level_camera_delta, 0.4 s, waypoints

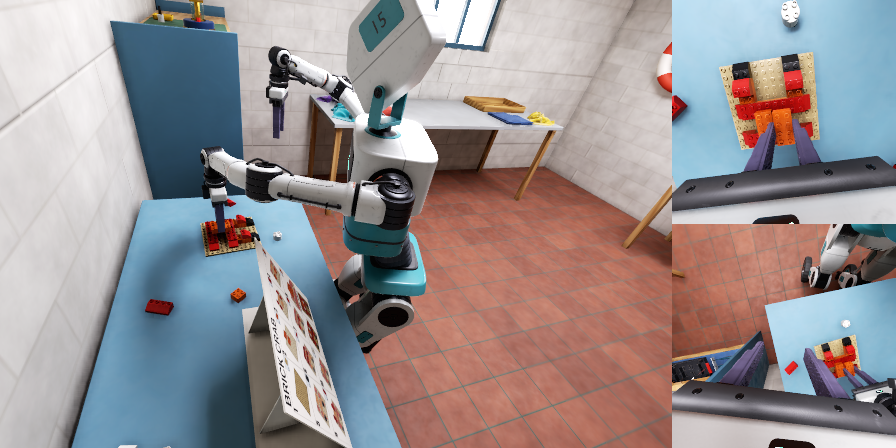R -169 457 1220, 0 100 0, -4 0 -100, 74. L -322 706 914, 0 100 0, 40 0 -92, 30. Base. Camera 1533, 7 58 81, 99 -12 0

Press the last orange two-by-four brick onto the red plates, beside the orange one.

R500501500 L501484488500500500470 B500500500
